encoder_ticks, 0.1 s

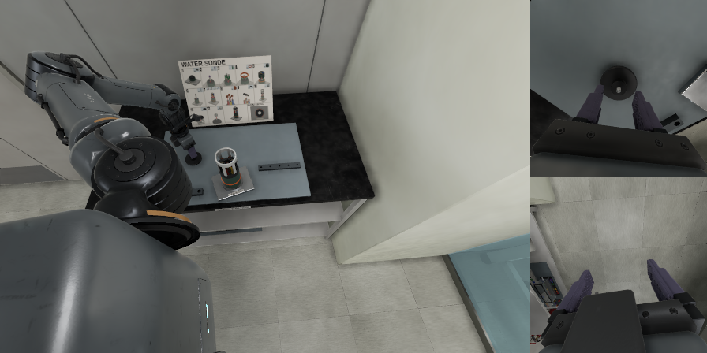R joints 4 1 7 96 1 -100 -8, 455 -300 837, 0 0 -100, 0 -100 0, 94. L joints 87 128 -133 87 -45 4 -100, -32 695 854, 0 0 -100, 51 -86 0, 50. Torso joints 507. Base. Head 78 60. Camera 174 65 1624, 10 49 -87, 98 -21 0
2097,2055,2131,3135,2055,911,1958,94,3042,3507,538,3037,1532,2090,911,50,507,0,0,2048,2937,2731

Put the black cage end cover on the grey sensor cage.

2097,2055,2131,3139,2055,907,1958,94,3080,3497,494,3010,1546,2087,901,50,505,0,0,2048,2937,2731
